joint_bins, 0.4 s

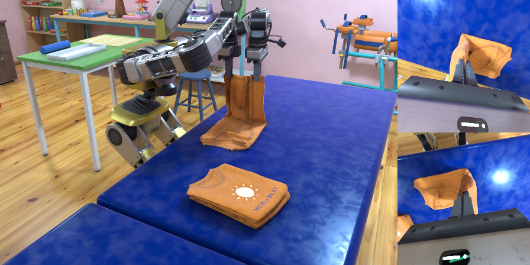R joints 106 7 -75 103 -71 96 -85, 298 62 209, -1 10 -99, -11 99 10, 3. L joints 114 24 -92 95 111 -102 -101, 409 78 208, 0 10 -100, 12 -99 -10, 4. Torso joints 230. Base. Camera 924 -1173 615, -48 77 -43, 85 52 -1

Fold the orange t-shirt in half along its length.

127 132 128 132 127 127 128 10 127 125 127 126 127 128 129 11 128 128 128 128
